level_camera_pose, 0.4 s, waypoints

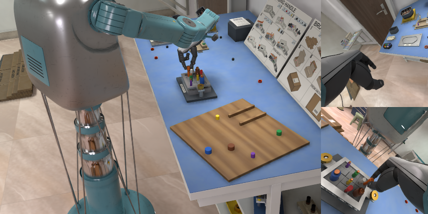R 51 859 1718, 0 100 -1, -99 0 -17, 2, tips 15 34 125, 16 58 126, 6 43 67. L -399 701 2139, 0 100 0, -36 0 -93, 26, tips 15 -18 124, 15 -75 125, 7 -43 74. Base. Camera 949, -4 52 85, 100 8 0
R513715679500600499401500483002t500500500i500500500m500500500 L400675785500600500464500407026t500500500i500500500m500500500 B500500500

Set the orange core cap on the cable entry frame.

R513717679500600499401500483000t501506498i501494498
